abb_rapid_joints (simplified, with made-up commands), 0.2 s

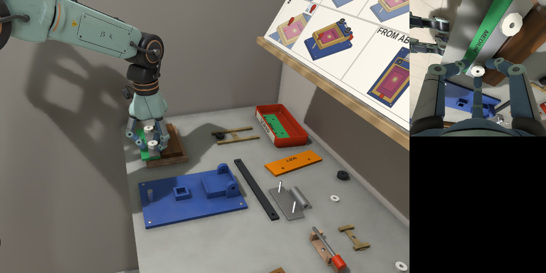R joints -20 1 104 -6 62 37, 414 130 48, 1 0 -100, 96 -26 1, 35, tips 0 -25 146, 22 13 146, -22 13 146. Torso joints 54. Base. Camera 145 -558 523, 45 72 -53, 85 -53 0
MoveAbsJ [-19.5,1.2,103.6,-5.5,61.9,36.8], v10, fine, tool0;
g_MoveTo 34.8;
Set_thumb [0.0,-25.0,146.2];
Set_index [22.1,12.8,146.2];
Set_middle [-22.2,13.0,146.0];
Set_torso [53.8];
Set_base [0.0,0.0,0.0];

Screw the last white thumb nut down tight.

MoveAbsJ [-19.5,1.5,103.3,-5.6,62.2,8.4], v10, fine, tool0;
g_MoveTo 34.6;
Set_index [21.9,12.6,146.2];
Set_middle [-22.0,13.0,146.1];
Set_base [-0.1,-0.1,0.0];
